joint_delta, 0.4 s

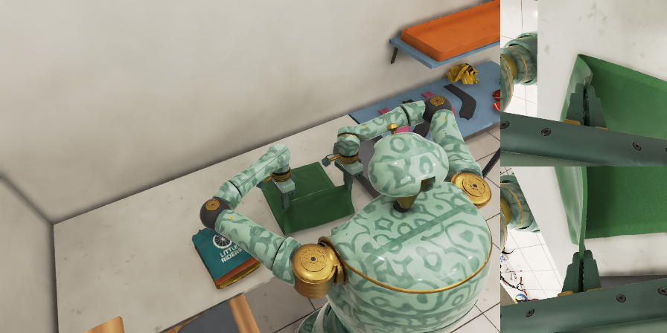R joints 112 35 -113 113 -96 89 -42, 386 -135 914, -28 2 -96, 96 -5 -28, 3. L joints 94 33 -87 106 141 -119 21, 414 125 936, -28 1 -96, 96 -5 -28, 4. Torso joints 280. Base. Camera -164 470 1914, 62 -24 -75, -42 -90 -6

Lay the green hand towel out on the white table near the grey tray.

R452463488378548530405498 L468448485348537460414502 B500500500
